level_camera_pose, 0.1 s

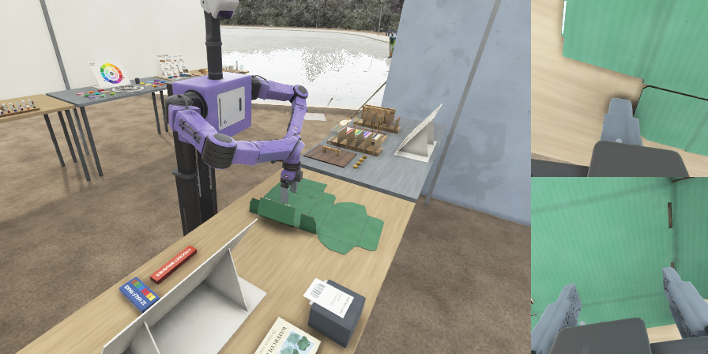R 116 643 1020, 0 100 0, -47 -1 -88, 86. L 138 717 1294, 0 100 0, -41 0 -91, 0. Base. Camera 1514, 1 48 88, 100 -3 0
R529661505500600500453499412086 L535679573500600500459500409000 B500500500

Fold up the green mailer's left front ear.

R529675505500600500453500412094 L534682573500600500459500409000
